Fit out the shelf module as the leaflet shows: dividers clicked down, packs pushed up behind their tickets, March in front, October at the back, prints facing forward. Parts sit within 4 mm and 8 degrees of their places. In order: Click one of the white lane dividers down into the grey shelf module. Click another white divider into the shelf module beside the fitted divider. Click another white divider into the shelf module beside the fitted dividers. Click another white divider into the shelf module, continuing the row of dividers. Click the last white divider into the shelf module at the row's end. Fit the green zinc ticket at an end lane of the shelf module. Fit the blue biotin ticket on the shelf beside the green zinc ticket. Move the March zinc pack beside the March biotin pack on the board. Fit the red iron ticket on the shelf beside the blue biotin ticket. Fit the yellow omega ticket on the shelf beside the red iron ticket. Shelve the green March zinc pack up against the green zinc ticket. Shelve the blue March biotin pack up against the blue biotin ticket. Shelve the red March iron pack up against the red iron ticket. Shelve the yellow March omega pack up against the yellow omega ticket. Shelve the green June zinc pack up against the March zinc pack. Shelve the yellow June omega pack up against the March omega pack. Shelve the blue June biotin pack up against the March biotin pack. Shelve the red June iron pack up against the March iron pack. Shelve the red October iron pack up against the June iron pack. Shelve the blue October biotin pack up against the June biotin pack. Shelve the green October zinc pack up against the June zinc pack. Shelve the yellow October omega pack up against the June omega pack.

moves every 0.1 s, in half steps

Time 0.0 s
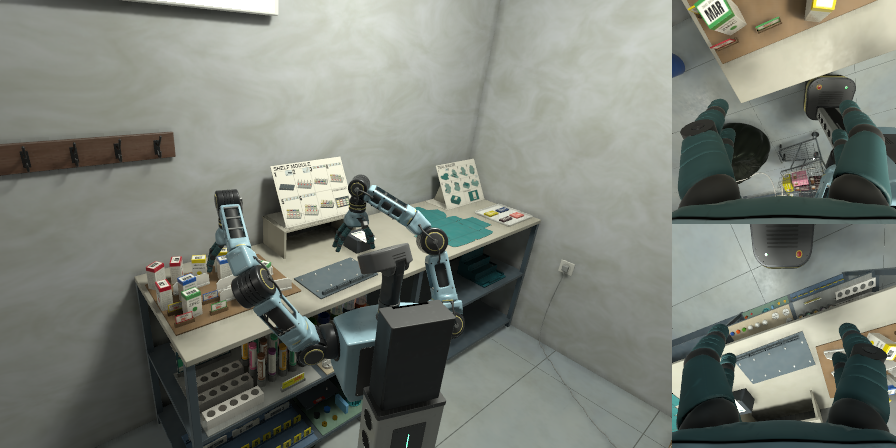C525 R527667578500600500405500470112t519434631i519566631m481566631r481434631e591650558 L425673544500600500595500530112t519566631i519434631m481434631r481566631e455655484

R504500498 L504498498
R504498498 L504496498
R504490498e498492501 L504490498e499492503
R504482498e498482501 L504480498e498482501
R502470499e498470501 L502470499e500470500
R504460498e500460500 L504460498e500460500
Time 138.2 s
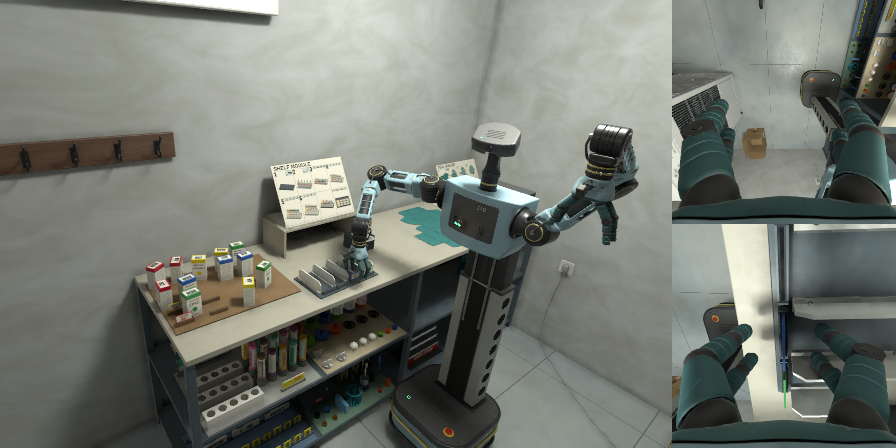C525 R538731639500600500436500577065t519459631i519540631m481540631r481460631e560643704 L660599483500600500439500579112t519566631i519434631m481434631r481566631e705581531

hold
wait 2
R501496502
R501476502
R501448502
R501410502
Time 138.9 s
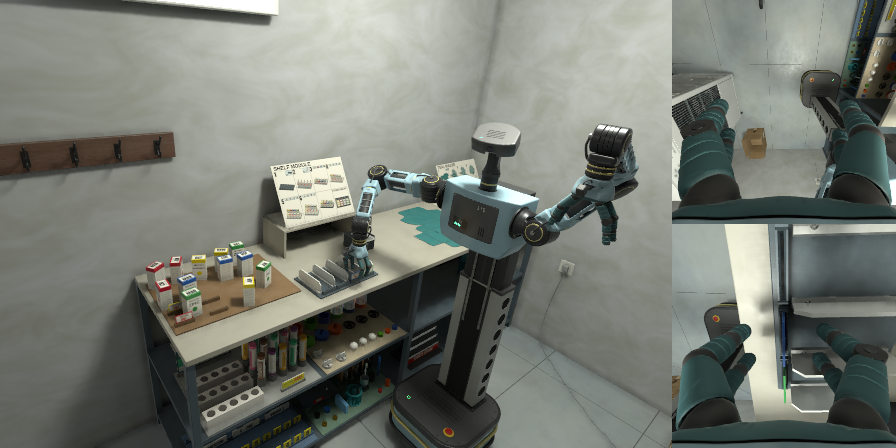C525 R537728639500600500436500577067t519458631i519541631m481541631r481458631e561642705 L659599483500600500439500579112t519566631i519434631m481434631r481566631e705581531

R495382502
R462380504502498499500
R422398507502496499500
R379434508501494497500
R353466509499494498500
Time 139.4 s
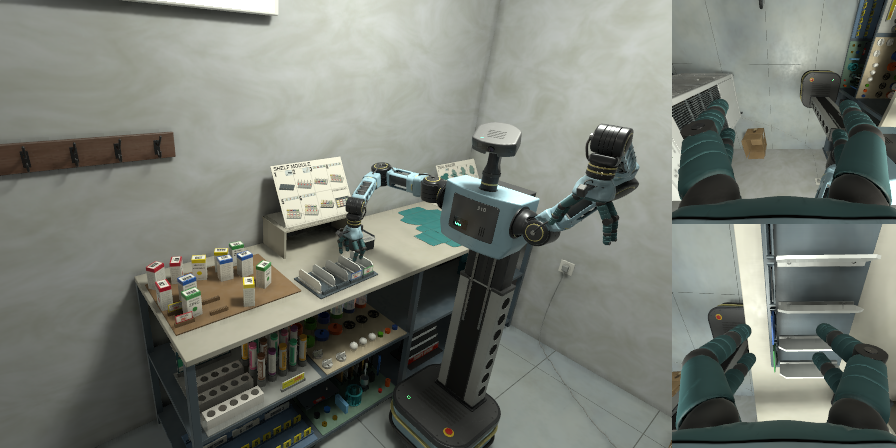C525 R527707639500600500435500576067t519458631i519541631m481542631r481458631e562639706 L660599483500600500439500579112t519566631i519434631m481434631r481566631e705581531

R340486510500494500500e447502440
R337496512501494502500e444502429
R339496513501492502500e443502416
R347498511e445506406
R373498509500494504500e452504412
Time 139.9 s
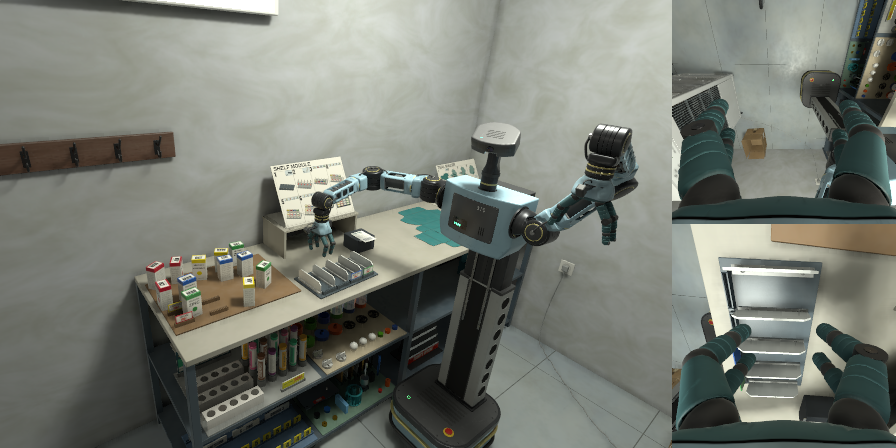C525 R495706641502600500431502572067t519458631i519541631m481542631r481458631e551640691 L659599483500600500439500579112t519566631i519434631m481434631r481566631e706581531

R402498507e467506427
R441498505e478504451
R473498503502498504500
hold
hold
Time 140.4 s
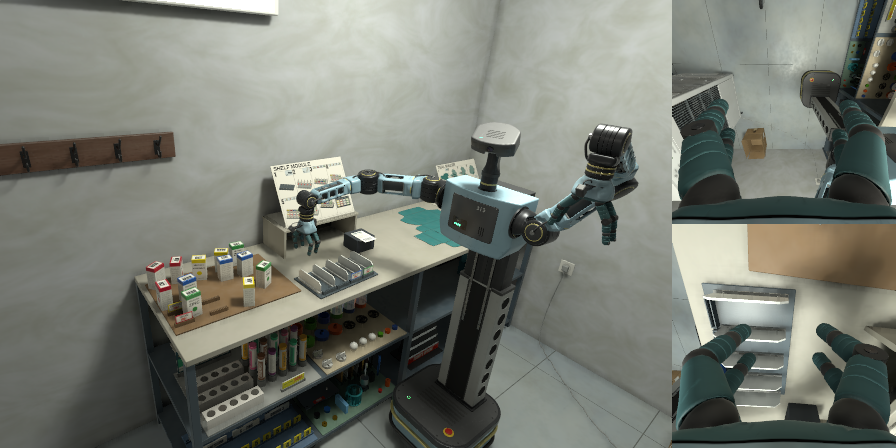C525 R482706642501600500430501571067t519458631i519541631m481542631r481458631e547640681 L659599483500600500439500579112t519566631i519434631m481434631r481566631e706581531

hold
hold
B501500500
B505500500
B512500500
